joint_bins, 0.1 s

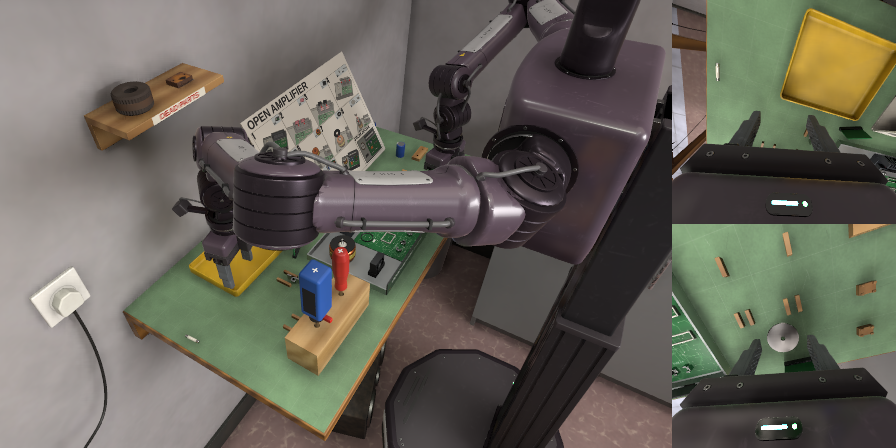R joints 98 63 -125 135 -67 -17 -11, 292 -230 27, 0 0 -100, -20 -98 0, 66. L joints 109 46 -126 90 -68 13 -37, 521 297 92, 0 0 -100, 19 -98 0, 66. Torso joints 772. Base. Camera 33 731 804, 37 -62 -69, -86 -51 -1

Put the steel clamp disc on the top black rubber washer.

126 127 128 126 130 127 127 153 128 128 128 128 128 128 128 154 128 128 128 128
